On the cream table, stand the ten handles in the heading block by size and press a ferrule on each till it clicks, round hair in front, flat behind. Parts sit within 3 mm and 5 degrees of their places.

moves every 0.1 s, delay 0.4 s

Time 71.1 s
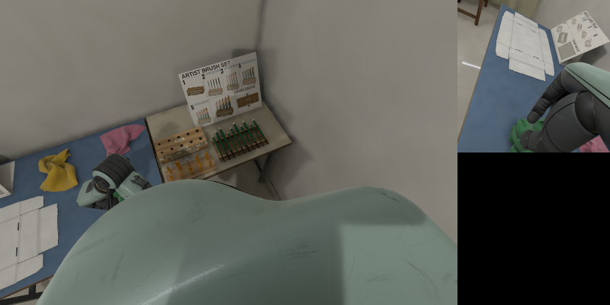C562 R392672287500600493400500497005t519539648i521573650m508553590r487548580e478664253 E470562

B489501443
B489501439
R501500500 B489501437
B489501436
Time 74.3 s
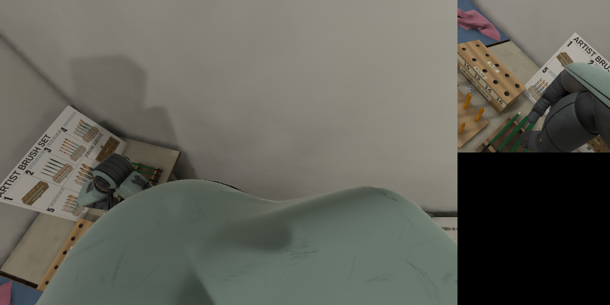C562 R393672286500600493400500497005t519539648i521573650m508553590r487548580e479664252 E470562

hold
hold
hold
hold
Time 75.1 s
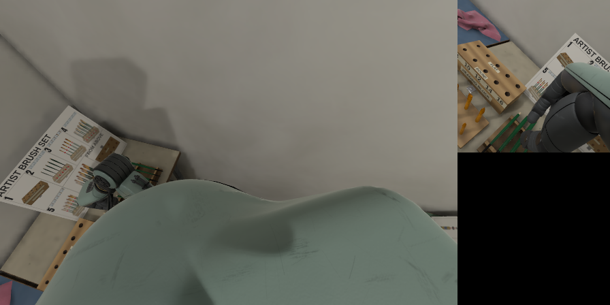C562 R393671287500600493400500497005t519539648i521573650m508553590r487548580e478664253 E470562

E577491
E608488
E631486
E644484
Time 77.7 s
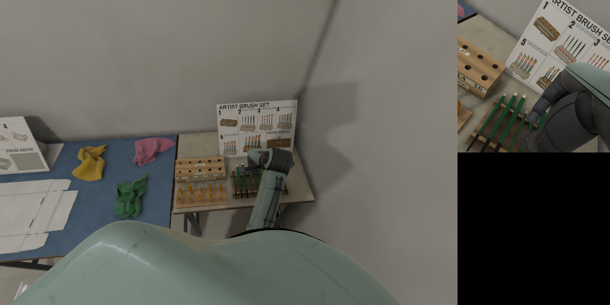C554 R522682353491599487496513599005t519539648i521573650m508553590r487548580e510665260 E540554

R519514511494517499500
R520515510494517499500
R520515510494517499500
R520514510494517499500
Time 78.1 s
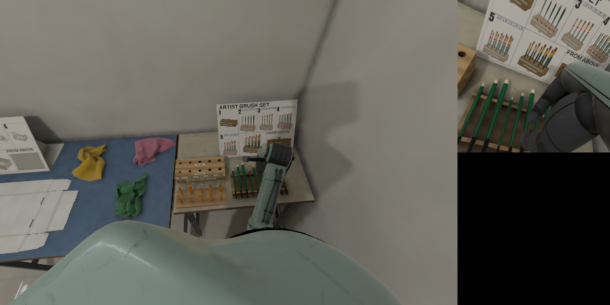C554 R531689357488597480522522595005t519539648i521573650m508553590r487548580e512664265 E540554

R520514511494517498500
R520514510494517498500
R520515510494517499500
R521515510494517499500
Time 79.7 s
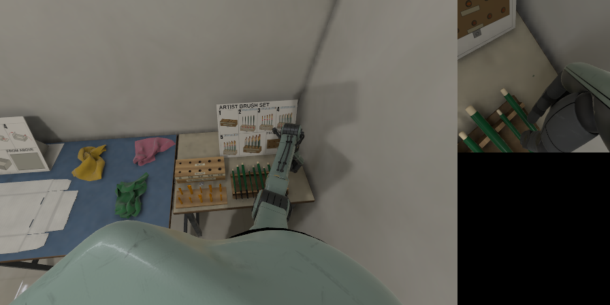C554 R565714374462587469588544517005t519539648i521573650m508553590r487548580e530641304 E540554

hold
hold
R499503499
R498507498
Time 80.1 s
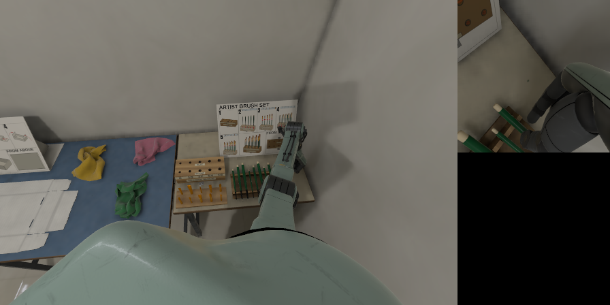C554 R568716376460586470589544508005t519539648i521573650m508553590r487548580e532637308 E540554

R497511497
R496512497
R497511497
R499508498
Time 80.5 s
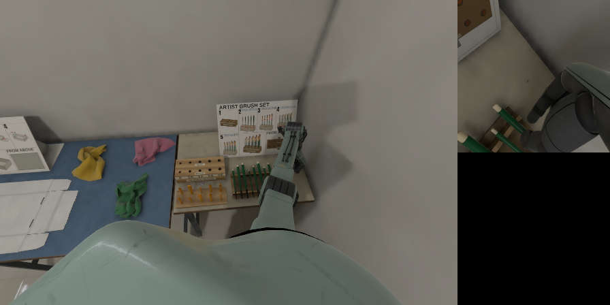C554 R568717375460587470589544508005t519539648i521573650m508553590r487548580e531638307 E540554

hold
R500501500
Ri500499500
Rt500504500i500496500
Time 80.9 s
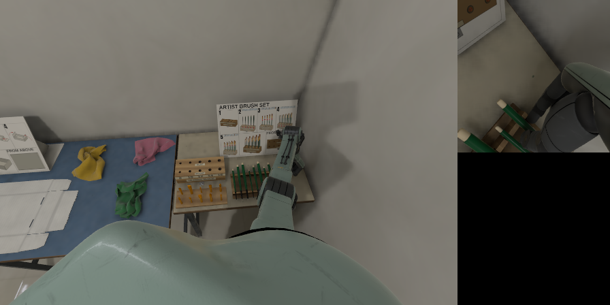C554 R566722374460587470589544508005t519539648i521573650m508553590r487548580e531639307 E540554

R499501500i500495500
Rt500504500i500495500
Rt500499500
Rt501503499i501496499m500500499r500500499
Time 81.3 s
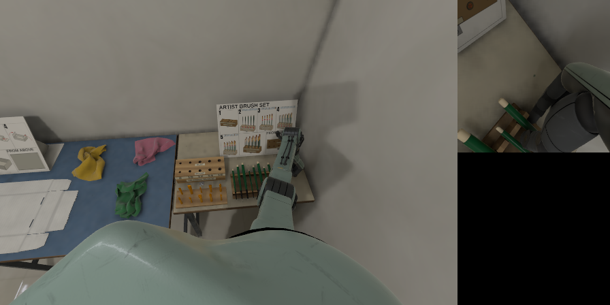C554 R566723374460587470589544508004t519539648i521572650m508553590r487548580e531639307 E540554

Rt501508498i501493497m500500496r500500497
Rt501510497i501493497r500500496
Rt501510497i501492497m500500496r500500496
Rm500500496r500500497
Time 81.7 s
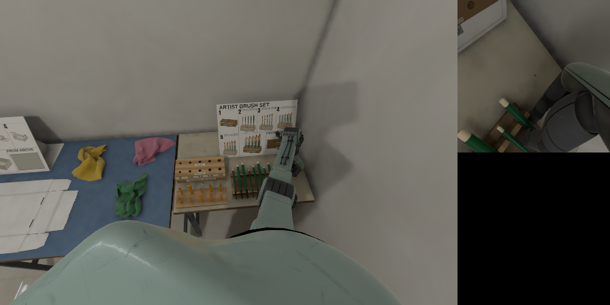C554 R566723374460587470589544508001t519540649i522568651m508553590r487548580e531639307 E540554

Rm500500496r500500497
Rm500500496r500500497
Rm500500496r500501497
Rm500500496r500501497
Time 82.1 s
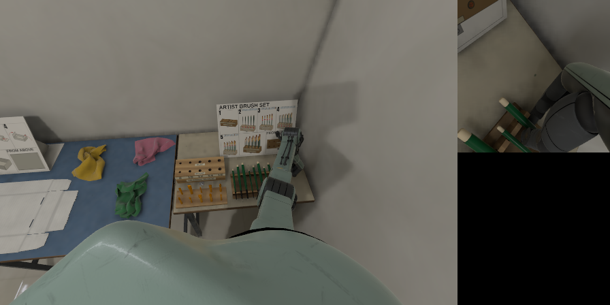C554 R566723374460587470589544508000t519542648i522568650m508553585r487548575e531639307 E540554

hold
Rm500501497r500501497
R500495500503500500500
R500488499507500500500
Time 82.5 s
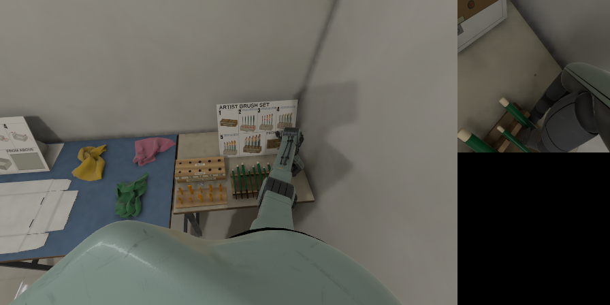C554 R566723374460587470589544508000t519542648i522568650m508553580r487549571e531639307 E540554

R498483497509500501500m500500499r500502499
R494481495510500501500
R492480494511500501500
R489480494511500502500
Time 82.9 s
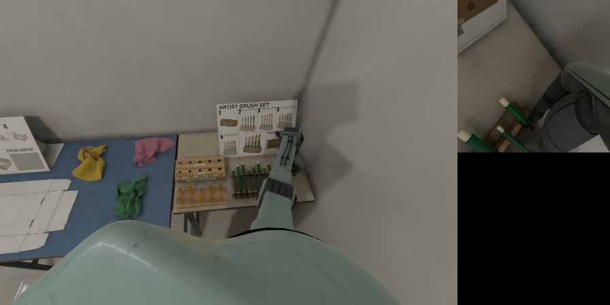C554 R566722374460588473589544510000t519543648i522568650m508554576r487550568e530643302 E540554

R483478493511500502500
R478476491511501502500
R475474490512501502500
R472472489514500502500
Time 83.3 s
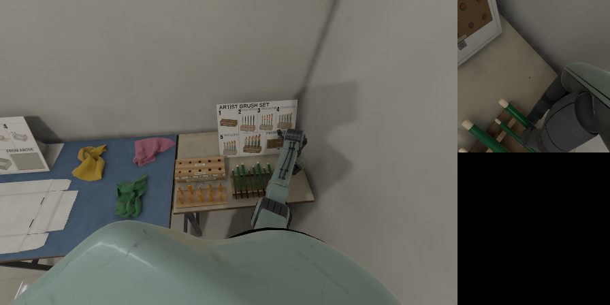C554 R564713373460591488589542517000t519543648i522568650m508554576r487552567e525652290 E540554

R470470488515500503500
R467469489516500503500
R463470490517500503500
R459473493518499503500
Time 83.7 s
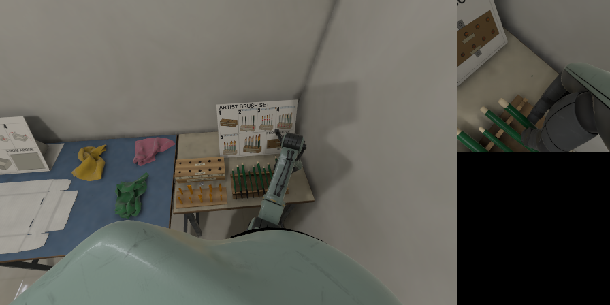C554 R554702370458591505589540524000t519543648i522568650m508554576r487552567e518660276 E540554

R456478497518500503500
R452484502518500503500
R450489506518500503500
R450493508517500503500
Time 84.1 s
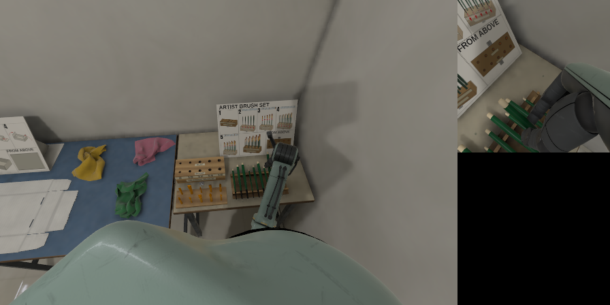C554 R539689367456585528588535533000t519543648i522568650m508554576r487552567e510665260 E540554

R449496510517500503500
R449497511517500502500
R449498511517500502500
R449499511517500503500
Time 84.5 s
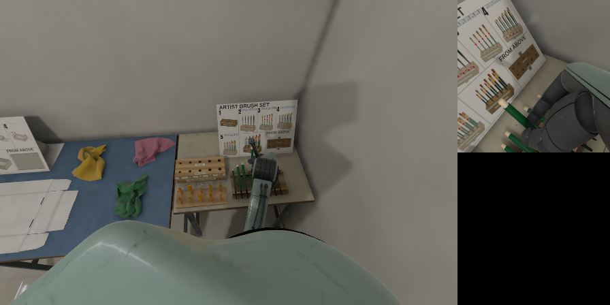C554 R518682369454574549587527541000t519543648i522568650m508554576r487552567e504667245 E540554

R449498512517500503500
R449498512517500502500
R449498512516499502500
R451499511515499502500
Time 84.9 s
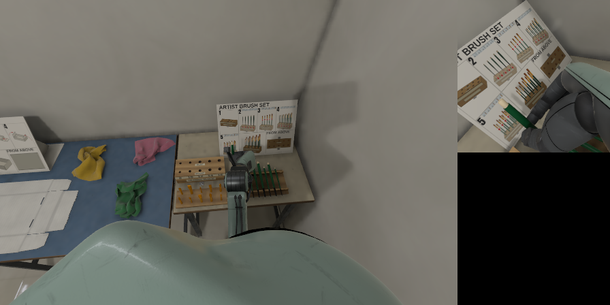C554 R496680375453559566587518546000t519543648i522568650m508554576r487552567e504667237 E540554

R455499510514499502500
R464499507512499502500
R475499505508499502500
R487499503504499501500
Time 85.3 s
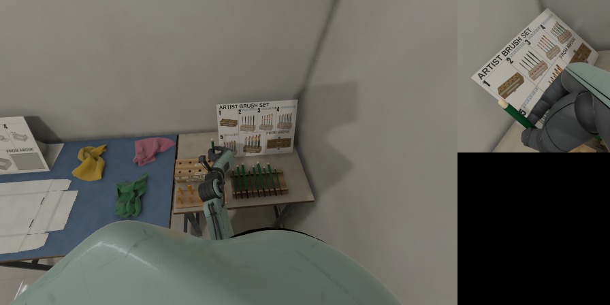C554 R474678381452540578587509549000t519543648i522568650m508554576r487552567e504667240 E540554

hold
R500501500500500500500
hold
hold
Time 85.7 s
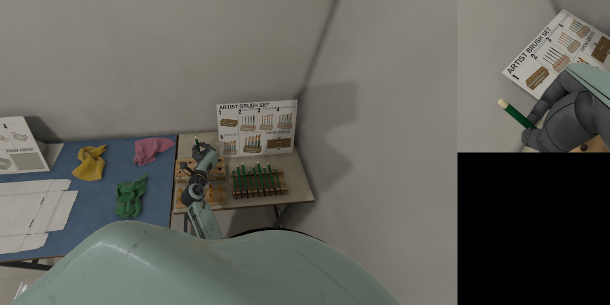C554 R460677384451526583586503550000t519543648i522568650m508554576r487552567e502667244 E540554

R500505500500500501500
R500511500500500502500
R500513500500500502500
R500512500
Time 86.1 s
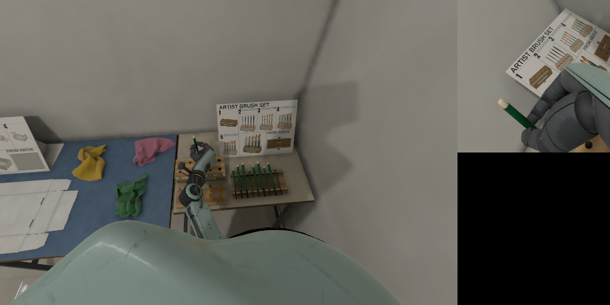C554 R459677384451526583586503550000t519543648i522568650m508554576r487552567e502667244 E540554

R500509500
R500507499499500500500
R500504499
Rt502508498
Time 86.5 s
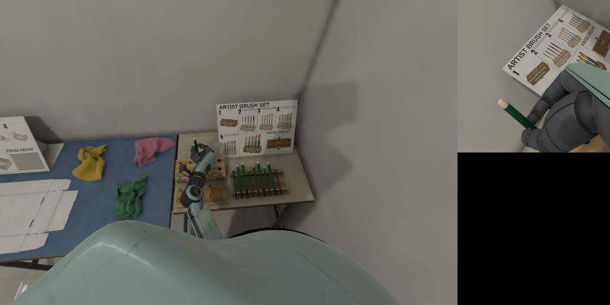C554 R459681384450525583586505550000t519543648i522568650m508554576r487552567e502667244 E540554

hold
hold
R500505500
R500512500
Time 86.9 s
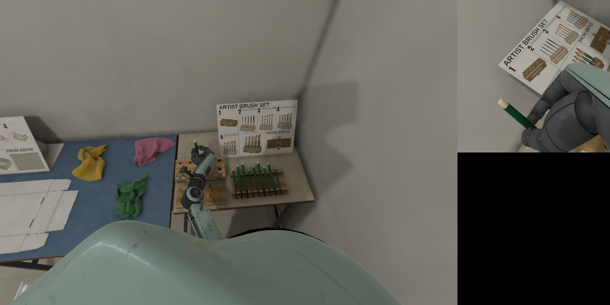C554 R459684384450525583586505550000t519543648i522568650m508554576r487552567e502667244 E540554

R500521500
R500527500
R500525500
R500520500
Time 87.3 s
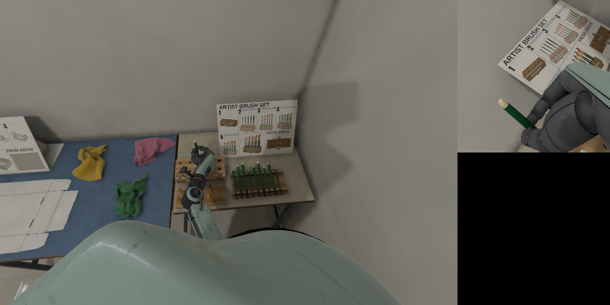C554 R459685384450525583586505550000t519542648i522568650m508554576r487552567e502667244 E540554

R500514500
R500509500t502507498i501494498
R500504500t500502499i500498499
Rt500499500i500501500
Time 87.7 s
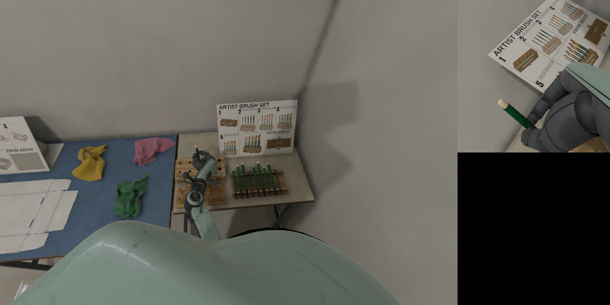C554 R459696384450525583586505550000t519542648i522568650m508554576r487552567e501667245 E540554

hold
Rt500499500i500501500
Ri500501500
Rt500497500i499503500
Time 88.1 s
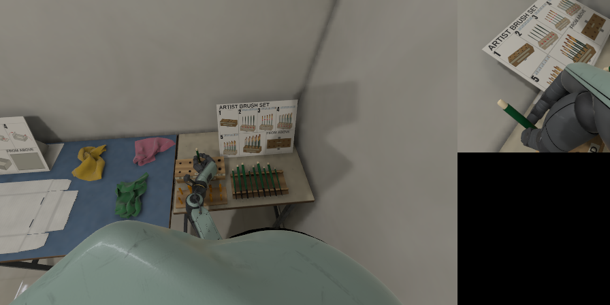C554 R459699384450525583586505550001t519541648i522569650m508554576r487552567e501667246 E540554

Ri499503500
Ri499503500m500500502r500499502
Rt501499500i500503500r500498506
R501499499m500499508r500499506
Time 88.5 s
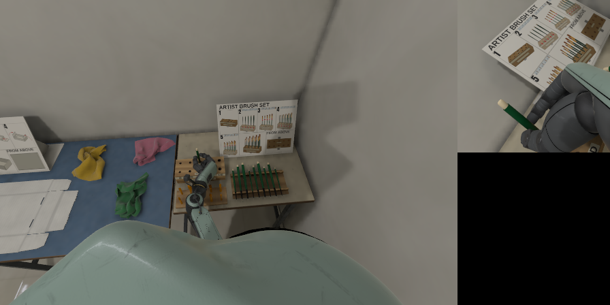C554 R459699384450525583586505550004t519540648i521571650m508554576r487552567e501667246 E540554

R504497494m500499505r500499507
R507494488m500499508r500499506
R509487487496500499500m500500506r500498505
R508482489492500499500m500500506
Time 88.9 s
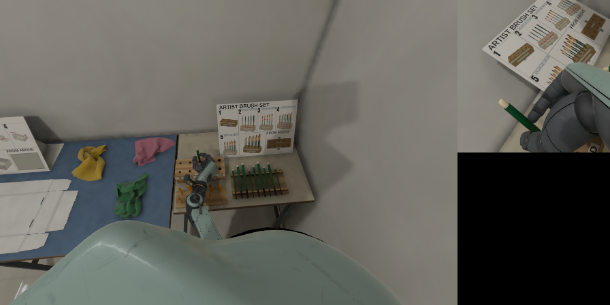C554 R459699384450525583586505550007t519538648i521574650m508553579r487550572e501667246 E540554

R507480492491500499500t500501500i500498500
R509482496489500499500i500499500
R511484500486499498500t500505499i500495499m500500498r500500499
R519488501485499498500t500500501i500499500m499500500r500500501
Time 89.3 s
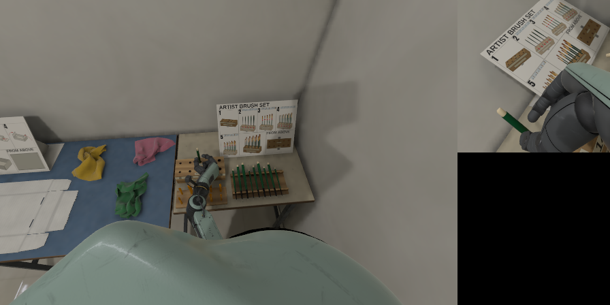C554 R463694379450531581586507550007t519538648i521575650m508553588r487548579e504667240 E540554

R530493500484499498500t500499500i500499500m500500501r500500501
R540498500483499497500t500503499i500496499m500500499r500500499
R546501500483499497500t501500500i500501500m500500501r500500501
R549503500483499498500t500503500i500498500m500500499r500500499
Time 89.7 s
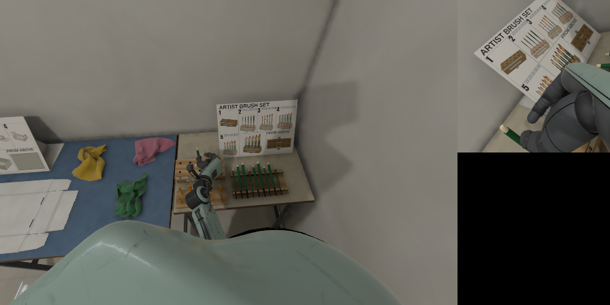C554 R469688377451547573586516548003t519541648i521571650m508552588r487548579e505667239 E540554

R550505499482499497500t501506499i501496499m500500497r500500497
R551505500482499497500t500508498i501493498
R551506500483499497500t499497501i499503501m500500502r500500502
R551506500483500497500i499506502m500500503r500500503
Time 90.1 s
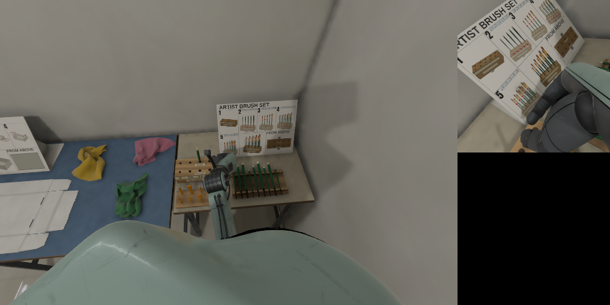C554 R488689376451566557586525545002t520541648i521571650m508552589r487548580e503667244 E540554

R551505501482500497500
R551506501482499497500m500500501
R551507501482499496500
R551506501482500496500
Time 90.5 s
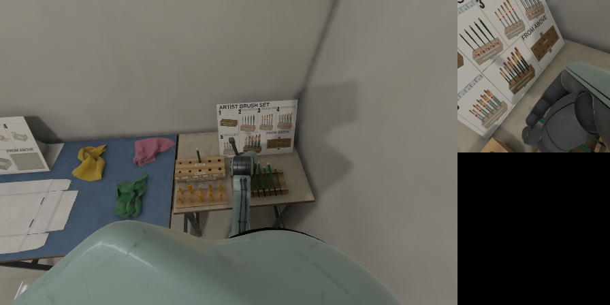C554 R511692375452579537586533539000t519542648i521570650m508552589r487548579e505666257 E540554

R551506501482500497500
R549508500483499497500
R546510501483499496500
R539515501483499496500
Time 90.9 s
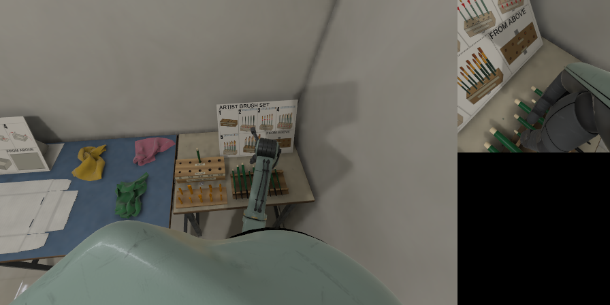C554 R533695374455588514587540530003t519540649i521572650m508552589r487548580e512662274 E540554

R531519502483500497500
R521523502485500497500
R513524502487499497500
R508524502488499497500
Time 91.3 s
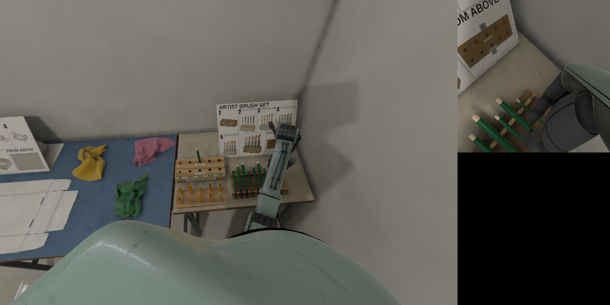C554 R553700373457590490587544521003t519540649i521572650m508552590r487548580e522653290 E540554

R505522502490499497500
R502521502492500497500
R500515502495500498500
R499506501
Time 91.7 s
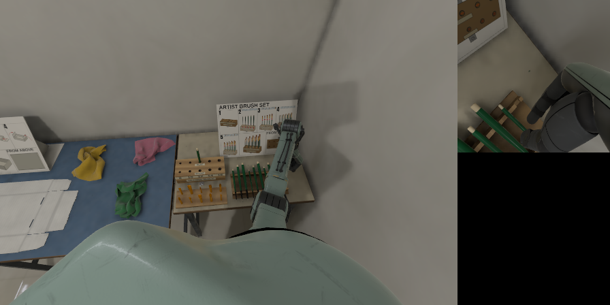C554 R560710373460586470588545512003t519540649i521572650m508552590r487548580e527644302 E540554

hold
hold
hold
R499504499
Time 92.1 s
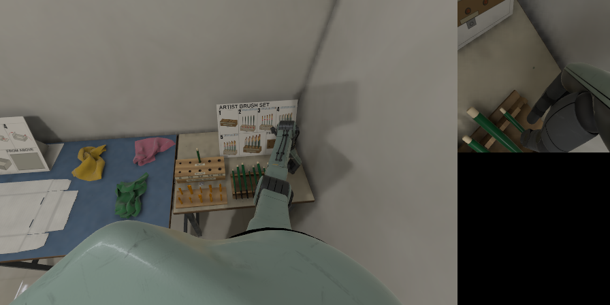C554 R561716373462584462589544508003t519540649i521572650m508552590r487548580e528638308 E540554

R499509498
R498512498
R497511498
R498510498
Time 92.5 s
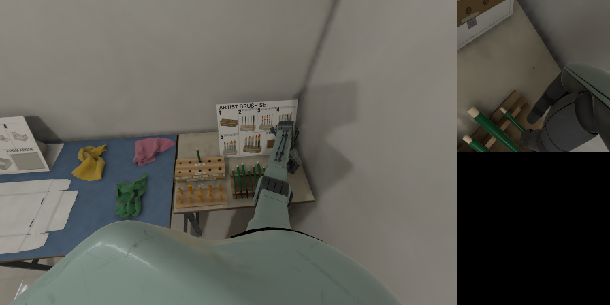C554 R561717373462584462589544508003t519540649i521572650m508552590r487548580e528639308 E540554

R498508498
R499504499
hold
hold
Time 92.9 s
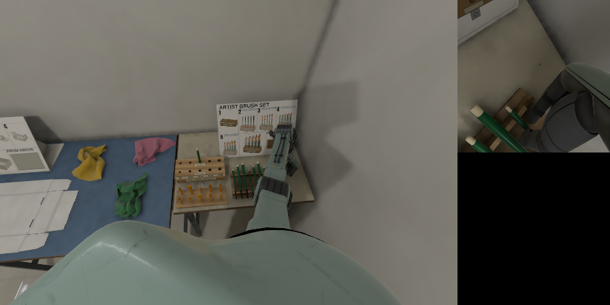C554 R560722372462584462589544508003t519540649i521572650m508552590r487548580e527639308 E540554

Rt500504500i500496500
R500501499t501505500i501495500
Rt501505500i501494500
Rt501500500i501494500
